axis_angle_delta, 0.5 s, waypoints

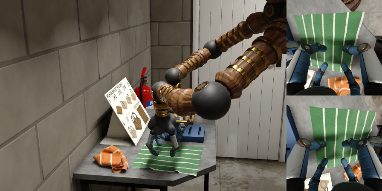R 557 -72 78, 1 26 -97, 74 65 18, 76, tips 0 -48 179, 48 0 179, 0 48 179, -47 0 179. L 564 75 77, -2 -26 -97, -68 71 -18, 76, tips 0 48 179, 48 0 179, 0 -48 179, -48 0 178. Base. Camera 364 1432 682, 20 -94 -26, -98 -20 -3

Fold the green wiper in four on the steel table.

right position: 0.1 0.0 -4.9; rotation: 0.10 -0.99 0.05 0.5; gripper: 7.6; thumb: 0.0 0.1 0.0; index: 0.1 0.0 0.0; middle: 0.0 0.0 0.0; ring: 0.0 0.0 0.0
left position: 0.0 0.0 -5.0; rotation: -0.09 -0.99 -0.13 0.6; gripper: 7.5; thumb: 0.0 -0.1 0.0; index: 0.0 0.0 0.0; middle: 0.0 0.0 0.0; ring: 0.0 0.0 0.0
base: 0.0 0.0 0.0
